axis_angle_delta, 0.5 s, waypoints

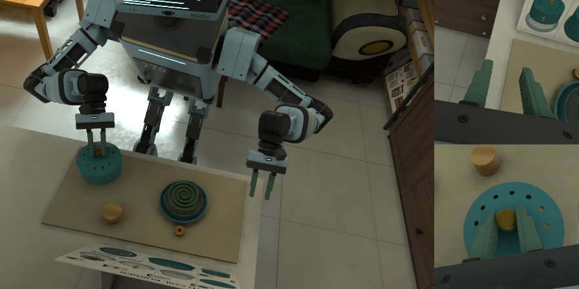R 524 -67 120, 65 33 -68, 45 -89 0, 23. L 520 447 174, 70 11 -70, 16 -99 0, 34. Base. Camera 1112 364 1067, -63 -7 -78, -28 95 14

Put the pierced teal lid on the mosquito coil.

right position: 1.0 18.8 4.9; rotation: -0.02 -0.03 1.00 23.3; gripper: 0.0
left position: 0.0 0.1 0.0
base: 0.0 0.0 0.0
